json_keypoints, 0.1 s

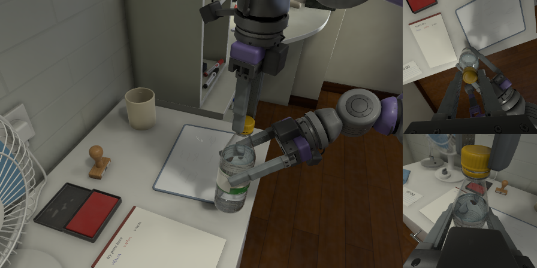R 532 -59 148, 80 45 -41, 49 -87 1, 57. L 520 -66 257, 2 0 -100, -25 -97 0, 31. Camera 460 349 564, 23 -73 -64, -95 -32 3
{"right": {"points": [436.0, -112.7, 197.0, 512.4, -25.4, 147.8, 550.6, -92.4, 148.5]}, "left": {"points": [517.6, -65.5, 376.8, 513.3, -90.5, 256.9, 526.1, -41.6, 256.9]}}

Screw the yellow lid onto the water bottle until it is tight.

{"right": {"points": [436.6, -114.9, 197.4, 512.7, -28.0, 149.0, 549.2, -89.5, 149.0]}, "left": {"points": [517.4, -65.5, 376.8, 510.2, -99.7, 256.9, 528.9, -32.6, 256.8]}}
